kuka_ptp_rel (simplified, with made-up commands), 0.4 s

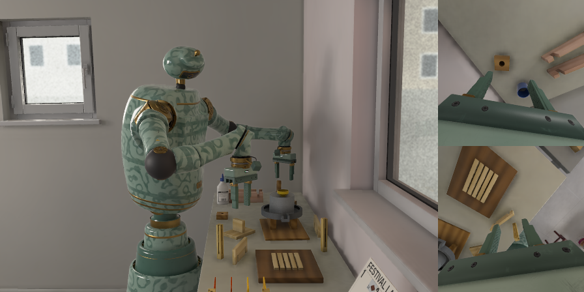R joints 57 60 -53 125 117 -128 131, 401 -283 215, 0 -4 -100, -47 -88 3, 46. L joints 20 67 -14 93 102 -107 -76, 418 511 139, 0 -1 -100, -88 47 0, 75. Torso joints 284. Base. Camera 749 -1625 597, -30 95 -14, 96 30 -2

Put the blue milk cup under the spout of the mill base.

L: PTP_REL {A1 0.30, A2 -3.23, A3 3.47, A4 -20.15, A5 -4.96, A6 6.82, A7 -20.69}
